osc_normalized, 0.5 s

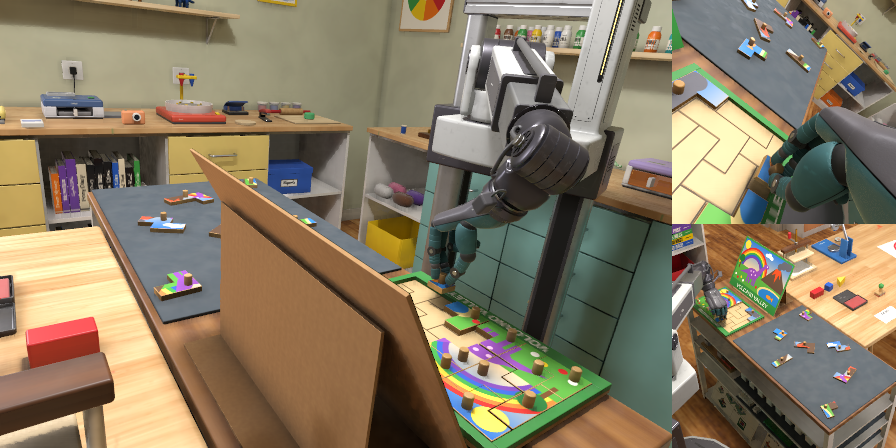R 565 151 57, 2 2 -100, -32 -95 -2, 3, tips 15 40 122, 24 62 122, 6 53 122, -8 30 72, -17 31 64. Base. Camera 1194 398 360, -76 -56 -34, -62 78 9

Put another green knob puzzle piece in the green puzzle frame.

[-0.010, 0.015, -0.098, -0.017, 0.022, -0.014, 1.00, 0.000, 0.000, 0.000, 0.000, 0.000, 0.000, 0.000, 0.000, 0.000, 0.000, 0.000, 0.000, 0.000, 0.000, 0.000, 0.000, 0.000, 0.000]
